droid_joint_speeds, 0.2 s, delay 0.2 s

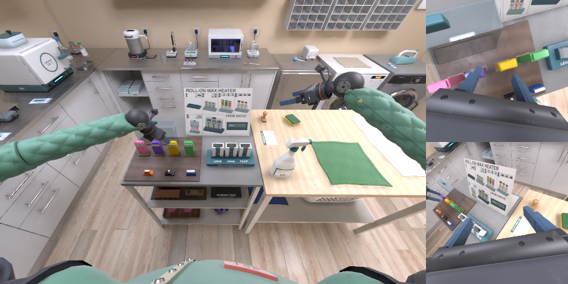R joints 36 63 -30 114 -96 54 -9, 783 -334 1262, 54 59 -60, 71 -71 -6, 110. L joints 52 61 -69 118 -122 66 28, 710 275 1059, 34 -18 -92, -48 -88 0, 67. Torso joints 914. Base. Camera 142 0 1672, 67 1 -74, 2 -100 0

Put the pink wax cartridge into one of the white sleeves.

[0.00, 0.00, 0.00, 0.00, 0.00, 0.00, 0.00, 0.00, -0.11, 0.22, 0.09, -0.04, -0.11, -0.02, 0.51, 0.39, 0.002, 0.000, 0.000, 0.00]
